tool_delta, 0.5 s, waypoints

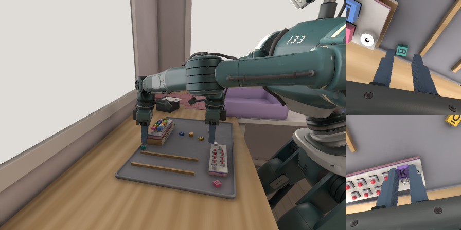R 146 324 661, 0 100 0, 27 0 96, 17. L -112 334 685, -8 100 0, -1 0 -100, 28. Base. Camera 390, 0 33 94, 100 0 0

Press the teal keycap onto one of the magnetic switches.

R485466504501499495483 L495498510500499499500 B500500500
